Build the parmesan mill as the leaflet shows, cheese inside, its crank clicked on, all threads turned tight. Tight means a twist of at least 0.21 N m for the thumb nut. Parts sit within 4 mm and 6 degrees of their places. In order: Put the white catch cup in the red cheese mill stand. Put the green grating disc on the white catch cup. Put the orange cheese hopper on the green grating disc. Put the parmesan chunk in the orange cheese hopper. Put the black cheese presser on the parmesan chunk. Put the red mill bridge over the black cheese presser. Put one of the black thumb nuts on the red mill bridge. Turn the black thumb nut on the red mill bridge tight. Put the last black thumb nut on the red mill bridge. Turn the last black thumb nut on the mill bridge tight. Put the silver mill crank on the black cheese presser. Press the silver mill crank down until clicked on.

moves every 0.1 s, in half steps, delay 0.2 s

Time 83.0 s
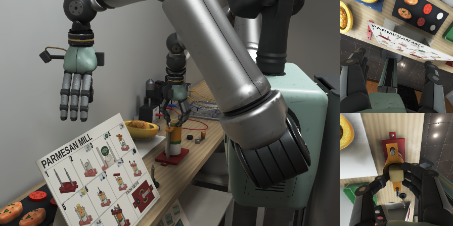C518 R509634655503600497593496463029t500476644i523521646m500523647r477520646e562523619 L447577509500600501507499600126t500576645i523426647m500426647r477426647e498498445

Rt500495500i500504500m500504500r500504500
Rt500494500i500504500r500503500
Ri500504500m500505500
Rt500494501i500501500
Rt500494501
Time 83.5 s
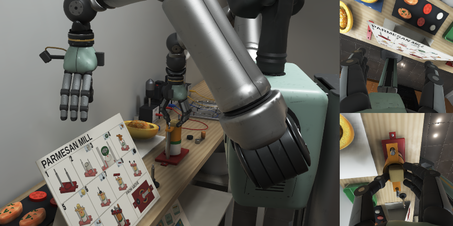C518 R509634655503600497593496463032t500475644i523524646m500525646r477523646e562524619 L447577509500600501507499600126t500576645i523426647m500426647r477426647e498498445

Rt500494502
Rt500493502m500499500
hold
hold
R498502499t500493502
